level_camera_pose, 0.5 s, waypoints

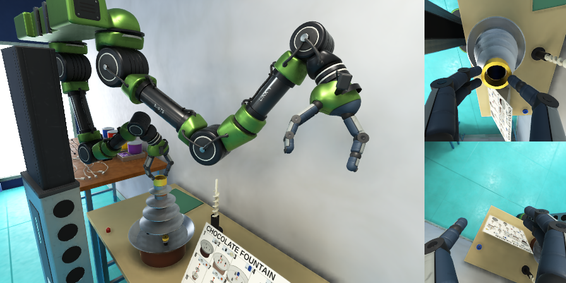R 207 141 421, -31 85 -42, -93 -19 32, 97, tips 0 -58 146, 12 56 147, -12 56 147. L -217 415 923, 0 100 0, 84 0 54, 43, tips 0 30 145, 12 -31 147, -12 -30 147. Base. Camera 810, 1 28 96, 100 -2 0
R552535355469585458407481532097t500500500i500500500m500500500 L446604481500600500584500554043t500500500i500500500m500500500 B500500500

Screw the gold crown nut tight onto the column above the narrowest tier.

Rt500499500i500501500m500501500 L446607481500600500599500516044t500501500
